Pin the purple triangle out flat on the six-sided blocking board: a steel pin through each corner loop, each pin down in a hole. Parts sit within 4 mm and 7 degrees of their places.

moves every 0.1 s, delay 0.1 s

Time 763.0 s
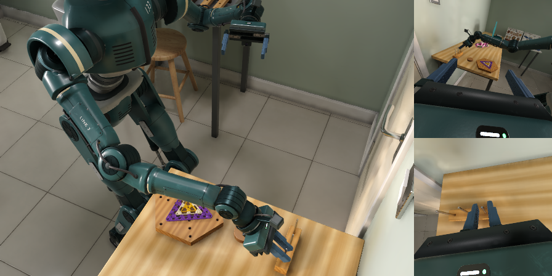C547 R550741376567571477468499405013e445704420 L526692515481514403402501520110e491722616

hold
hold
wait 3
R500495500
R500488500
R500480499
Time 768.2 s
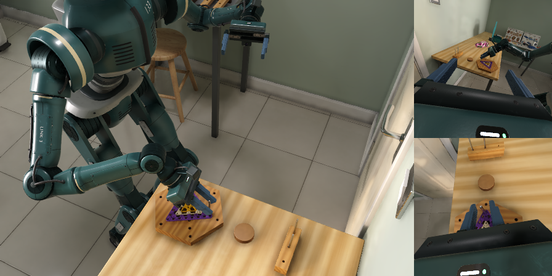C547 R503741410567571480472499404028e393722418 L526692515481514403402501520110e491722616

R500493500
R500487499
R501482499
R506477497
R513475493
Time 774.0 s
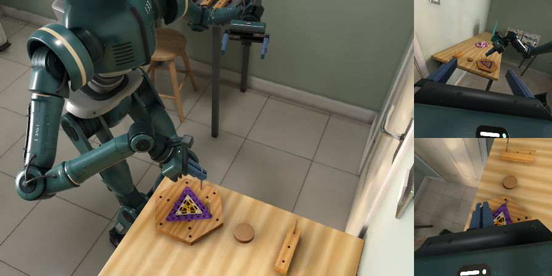C547 R494727429568573503505499400003e388715413 L526692515481514403402501520110e491722616

R478513516500496500500
R488518509500498500500
R495517503
R498514501
R500507500
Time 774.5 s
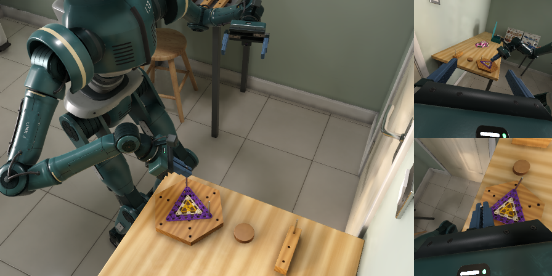C547 R487734434568573506509499400003e379715415 L526692515481514403402501520110e491722616

hold
hold
R500500500
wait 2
R500502500
R501504500
R501506500
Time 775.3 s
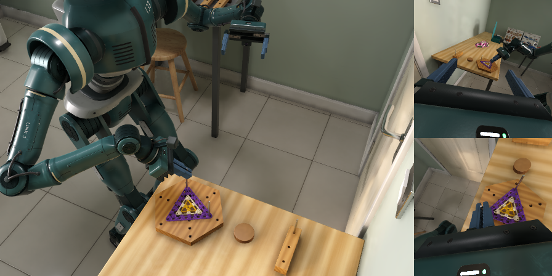C547 R487736434568573506509499400003e379715416 L526692515481514403402501520110e491722616

R500506499
R500505499
R500504500
R500503500
hold
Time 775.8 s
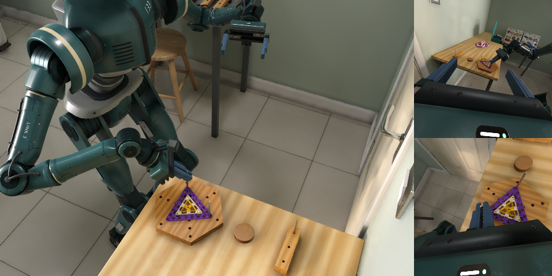C547 R488738434568573506509499400003e378716417 L526692515481514403402501520110e491722616

hold
hold
R500502500
R500505500
R500506500
R500505500500500500525
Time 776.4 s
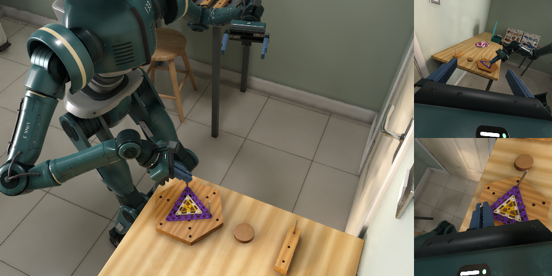C547 R488740434568573506509499400003e378716417 L526692515481514403402501520110e491722616

R500503500
hold
hold
hold
hold
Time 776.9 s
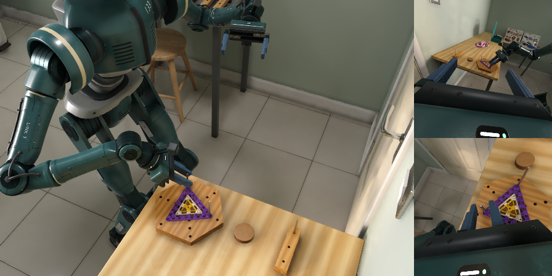C547 R487741434568573506509499400028e378716417 L526692515481514403402501520110e491722616

hold
R500497500
R500493500
R500487500
R501482500
R506477497500501500500
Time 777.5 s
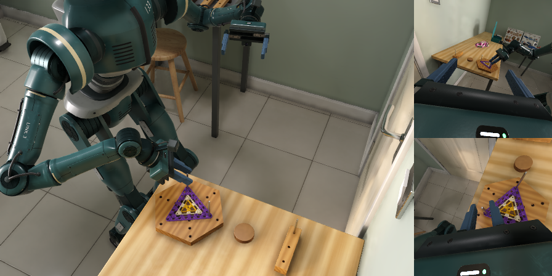C547 R488737434568573506509499400028e378716417 L526692515481514403402501520110e491722616

R514475494500502500500
R528483489500505500500
R540495485500507500500
R548501481500508499500
R551503478500509499500
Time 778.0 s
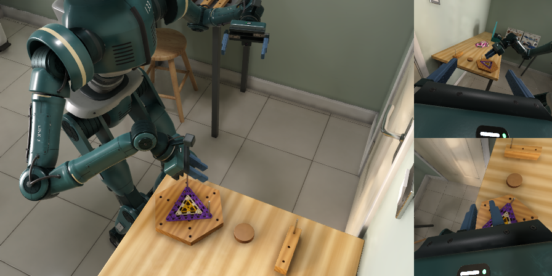C547 R504729427569573499499500400028e398719415 L526692515481514403402501520110e491722616

R551504476500510500500
R550504473499510500500
R549503470499509499500
R547504467499509499500
R546504465500510499500
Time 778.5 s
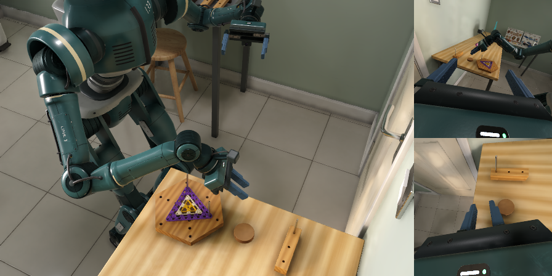C547 R528731414568573489484500401028e419719418 L526692515481514403402501520110e491722616

R543505466500509500500
R536508472499507500500
R529512479499505499500
R520514487499503499500
R512513493
